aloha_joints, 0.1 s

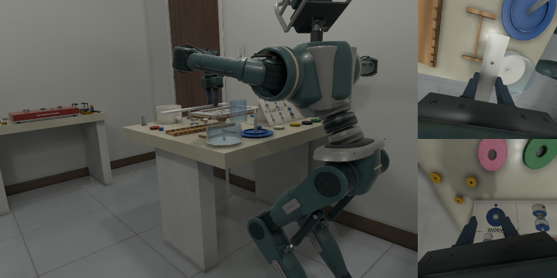R joints 109 91 -110 82 -93 69 -19, 430 -628 838, 33 -11 -94, -15 97 -17, 48. L joints 105 34 -95 95 103 -92 151, 471 130 913, 0 0 -100, -100 0 0, 35. Torso joints 263. Base. Camera -572 1011 1055, 76 -61 -22, -64 -77 -6
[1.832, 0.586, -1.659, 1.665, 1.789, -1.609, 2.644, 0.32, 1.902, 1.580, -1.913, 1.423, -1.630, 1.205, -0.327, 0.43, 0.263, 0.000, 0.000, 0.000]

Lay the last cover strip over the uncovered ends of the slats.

[1.832, 0.584, -1.659, 1.664, 1.789, -1.610, 2.644, 0.23, 1.847, 1.543, -1.919, 1.217, -1.538, 1.096, -0.229, 0.43, 0.263, 0.000, 0.000, 0.000]
